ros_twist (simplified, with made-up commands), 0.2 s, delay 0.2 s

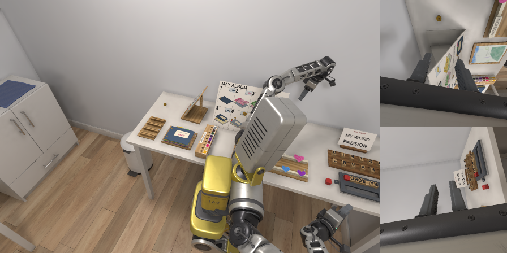R 432 -40 231, 76 65 -7, 3 -13 -99, 23. L 350 592 291, -24 2 -97, -41 -91 8, 46. Base. Camera -69 -530 1079, -14 70 -70, 98 18 -2

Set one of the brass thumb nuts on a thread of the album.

right_twist: {linear: {x: 0.000, y: 0.000, z: 0.000}, angular: {x: 0.00, y: 0.00, z: 0.00}}
right_gripper: {position: 0.023}
left_twist: {linear: {x: 0.000, y: 0.006, z: -0.291}, angular: {x: 0.17, y: 0.11, z: 0.21}}
left_gripper: {position: 0.046}
cmd_vel: {linear: {x: 0.000, y: 0.000}, angular: {z: 0.00}}
